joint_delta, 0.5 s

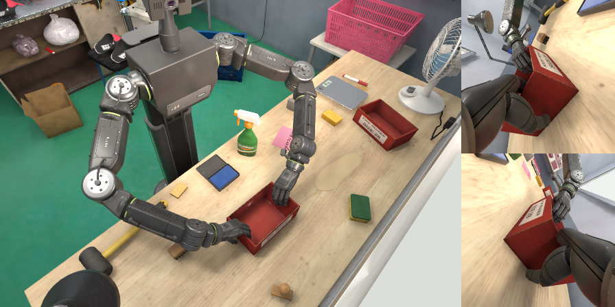R joints 65 45 -81 77 123 -42 -90, 592 -145 23, 36 22 -91, -2 97 23, 24, tips 12 21 105, 17 58 105, 4 58 105, -11 58 102, -23 60 91. L joints 76 39 -96 85 116 -28 -70, 582 64 35, 35 -20 -92, -4 97 -22, 28, tips 14 -23 103, 18 -63 105, 3 -65 104, -11 -63 103, -24 -64 92. Torso joints 768. Base. Camera 838 -387 919, -47 39 -79, 63 77 0

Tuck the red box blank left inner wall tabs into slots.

R493497500496497507490501t500500500i500500500m500500500r500500500l500500500 L500500500499498501499472t501486496i500513498m500510499r501507499l500507500 B500500500
